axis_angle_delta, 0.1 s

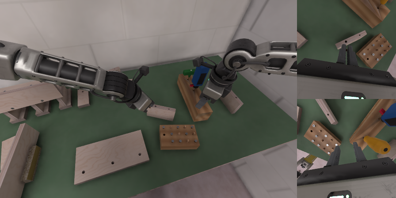R 423 -198 163, 11 10 -99, 85 -53 3, 38. L 437 -3 133, 35 -45 -82, -78 -62 0, 6. Base. Head 0 50. Camera 117 1 538, 64 0 -77, 1 -100 0

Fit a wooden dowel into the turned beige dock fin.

right position: 0.0 0.0 0.0
left position: 1.2 -1.5 -0.5; rotation: 0.16 0.25 -0.96 0.1; gripper: 0.0
base: 0.0 0.0 0.0
head: 0.1 0.0
